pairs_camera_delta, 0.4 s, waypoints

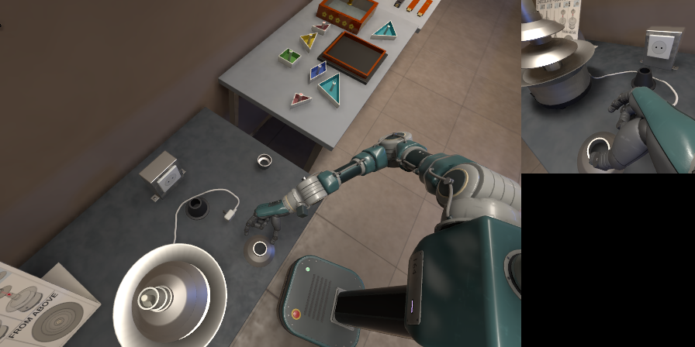R -3 200 787, -27 90 33, -95 -31 7, 48, tips 15 4 124, 15 90 126, 6 44 74, -10 40 66, -21 39 59. Base. Camera 898, 8 -46 -88

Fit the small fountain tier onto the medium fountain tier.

position x=+19 y=+1 z=+26 rotation rx=-0.2 ry=+0.4 rz=+0.7 thumb thumb_x=+0 thumb_y=+1 thumb_z=+0 index index_x=+0 index_y=+0 index_z=+0 middle middle_x=+0 middle_y=+0 middle_z=+0 ring ring_x=+0 ring_y=+0 ring_z=+0 little little_x=+1 little_y=+0 little_z=-1 | base forward=+0 left=+0 turn_left=+0.0
